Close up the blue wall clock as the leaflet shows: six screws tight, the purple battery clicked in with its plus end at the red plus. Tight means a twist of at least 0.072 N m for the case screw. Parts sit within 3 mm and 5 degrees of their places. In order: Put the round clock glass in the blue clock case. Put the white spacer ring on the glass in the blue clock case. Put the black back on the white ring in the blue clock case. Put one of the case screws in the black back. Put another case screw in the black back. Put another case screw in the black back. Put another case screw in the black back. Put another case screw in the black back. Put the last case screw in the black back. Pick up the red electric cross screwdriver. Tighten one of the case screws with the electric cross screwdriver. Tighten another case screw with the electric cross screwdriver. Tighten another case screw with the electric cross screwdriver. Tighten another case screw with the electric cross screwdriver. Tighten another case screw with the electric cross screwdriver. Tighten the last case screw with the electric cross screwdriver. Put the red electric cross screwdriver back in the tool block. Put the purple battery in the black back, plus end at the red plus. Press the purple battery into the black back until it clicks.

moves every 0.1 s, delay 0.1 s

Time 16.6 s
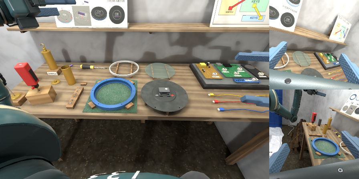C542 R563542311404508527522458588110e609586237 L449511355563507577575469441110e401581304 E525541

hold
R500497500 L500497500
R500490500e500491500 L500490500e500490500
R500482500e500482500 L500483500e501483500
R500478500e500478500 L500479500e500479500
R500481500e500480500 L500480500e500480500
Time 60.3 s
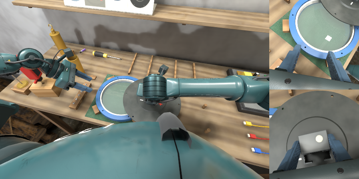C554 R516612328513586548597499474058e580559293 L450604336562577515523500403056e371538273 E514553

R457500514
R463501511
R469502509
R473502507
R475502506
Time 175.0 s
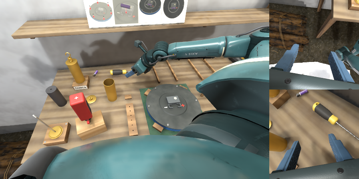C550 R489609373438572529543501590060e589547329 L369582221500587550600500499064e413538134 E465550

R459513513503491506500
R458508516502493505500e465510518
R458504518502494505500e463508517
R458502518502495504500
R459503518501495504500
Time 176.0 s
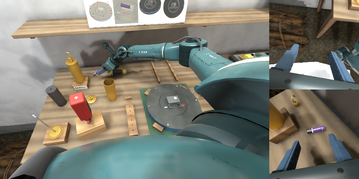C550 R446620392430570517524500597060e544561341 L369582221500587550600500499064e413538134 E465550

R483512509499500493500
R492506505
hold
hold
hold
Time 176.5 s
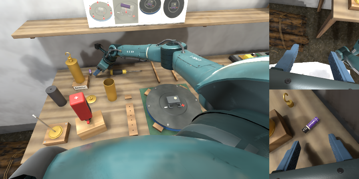C550 R441623394435574516524500597060e534562341 L369582221500587550600500499064e413538134 E465550

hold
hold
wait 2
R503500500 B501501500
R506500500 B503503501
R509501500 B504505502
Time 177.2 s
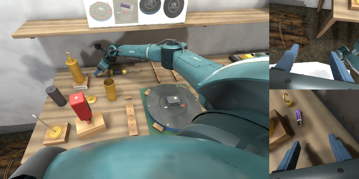C550 R442623395435574516524500597060e535561341 L369582221500587550600500499064e413538134 E465550

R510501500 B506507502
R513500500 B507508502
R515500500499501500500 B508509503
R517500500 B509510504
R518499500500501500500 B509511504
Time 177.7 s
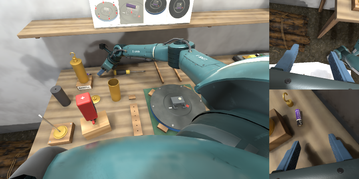C550 R449623394435574516525500597060e542561342 L369582221500587550600500499064e413538133 E465550

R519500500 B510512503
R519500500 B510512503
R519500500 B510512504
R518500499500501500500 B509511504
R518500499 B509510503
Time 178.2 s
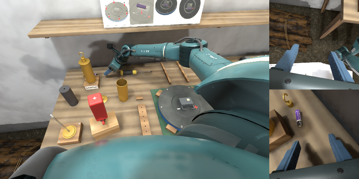C550 R460623394435574517526500597060e552560341 L369582221500587550600500499064e413538133 E465550

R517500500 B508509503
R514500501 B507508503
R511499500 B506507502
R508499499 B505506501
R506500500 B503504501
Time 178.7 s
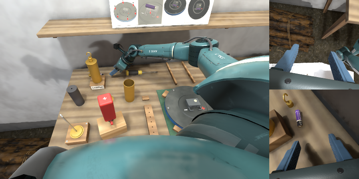C550 R467623394435574518527500596060e559559340 L369582221500587550600500499064e413538134 E465550

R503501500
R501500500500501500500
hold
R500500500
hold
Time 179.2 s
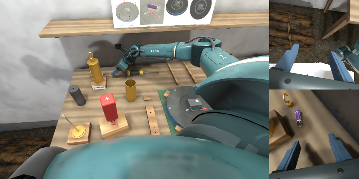C550 R468623394435574518527500596060e560559340 L369582221500587550600500499064e413538134 E465550

hold
R496500500499499500489
R491499499499497501478
R489499498499496501500
R490499499498497501485
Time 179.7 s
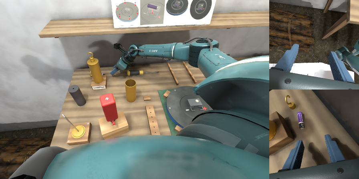C550 R466623394434574515524501597038e558560340 L369582221500587550600500499064e414538134 E465550

R489499499498497501500
R489500498498496501500
R486500497498495501500
R483500497498495501500
R482500497497494502500
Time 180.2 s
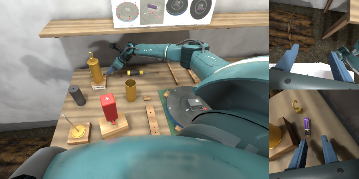C550 R458623393432573507516506599030e550562341 L369582221500587550600500499064e413538134 E465550

R482500497497494502503
R483500496497494501500
R485499497498495501495
R491499499
hold
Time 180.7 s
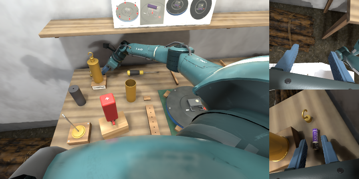C550 R450622391430571497506510599028e539564340 L369582221500587550600500499064e414538134 E465550

hold
hold
hold
R496504500
R492507500
R491509500499499500500
